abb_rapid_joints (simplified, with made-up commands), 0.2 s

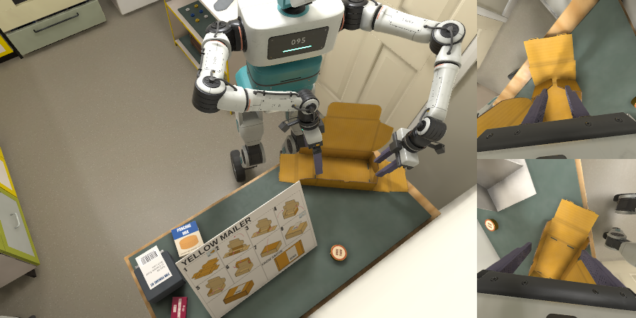R joints 105 20 -109 112 83 -63 8, 434 -2 923, 25 17 -95, -97 10 -23, 128. L joints 103 41 -121 80 -60 66 98, 516 229 883, -8 -25 -97, 94 -33 1, 46. Torso joints 362. Base. Camera 944 -375 1961, -48 9 -87, 24 97 -3
T_ROB_R: MoveAbsJ [104.8,20.4,-108.8,111.5,82.8,-62.9,8.2], v10, fine, tool0;
T_ROB_R: g_MoveTo 127.8;
T_ROB_L: MoveAbsJ [102.8,41.3,-121.4,79.9,-59.6,66.4,97.8], v10, fine, tool0;
T_ROB_L: g_MoveTo 45.7;
Set_torso [362.5];
Set_base [0.0,0.0,0.0];

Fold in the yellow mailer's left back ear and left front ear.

T_ROB_R: MoveAbsJ [104.9,26.0,-110.2,121.3,75.6,-63.2,26.3], v200, fine, tool0;
T_ROB_L: MoveAbsJ [102.0,40.8,-121.7,79.2,-59.8,66.0,97.6], v20, fine, tool0;
T_ROB_L: g_MoveTo 46.4;
Set_base [0.0,0.1,0.0];
